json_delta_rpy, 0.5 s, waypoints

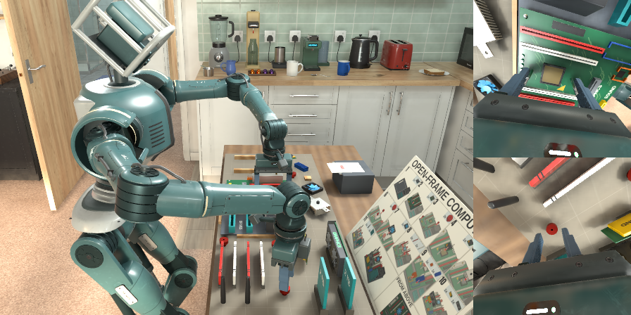R 476 -399 63, 0 0 -100, 34 94 1, 38. L 471 9 60, 1 1 -100, -100 -1 -1, 87. Base. Camera 376 -1080 683, -2 91 -42, 100 2 0

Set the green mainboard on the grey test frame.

{"right": {"position": {"x": -0.2, "y": 0.0, "z": 0.1}}, "left": {"position": {"x": -0.1, "y": -0.1, "z": -11.5}, "rotation": {"roll": 0.2, "pitch": 0.0, "yaw": 0.0}, "grip": 0.70}}
